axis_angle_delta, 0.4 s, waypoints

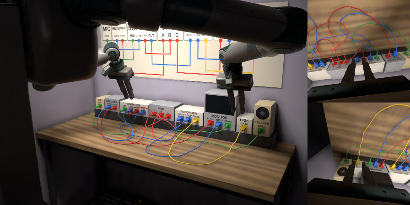R 723 -213 185, 42 8 -90, -20 98 -1, 26. L 609 334 186, 42 9 -90, -20 98 0, 26. Base. Camera -337 -777 515, 69 68 -24, 70 -72 -3

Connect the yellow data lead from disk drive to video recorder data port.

right position: -0.8 -0.1 1.8; rotation: 0.27 -0.96 -0.01 2.5
left position: -2.4 8.1 1.6; rotation: 0.25 -0.97 -0.02 2.4
base: 0.0 0.0 0.0
